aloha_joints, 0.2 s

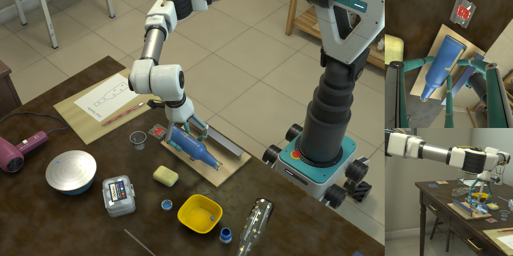R joints 87 41 -85 78 -89 98 39, 563 -189 52, -23 0 -97, -97 2 23, 57, tips 0 -47 200, 26 15 198, -23 15 199. Torso joints 262. Camera 1181 463 1087, -47 -48 -74, -70 72 -3
[1.520, 0.711, -1.484, 1.367, -1.553, 1.702, 0.680, 0.33, 0.000, -0.047, 0.200, 0.026, 0.015, 0.198, -0.023, 0.015, 0.199, 0.262]

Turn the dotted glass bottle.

[1.518, 0.595, -1.511, 1.119, -1.474, 1.841, 0.567, 0.24, 0.000, -0.033, 0.197, 0.024, 0.008, 0.197, -0.016, 0.001, 0.196, 0.262]
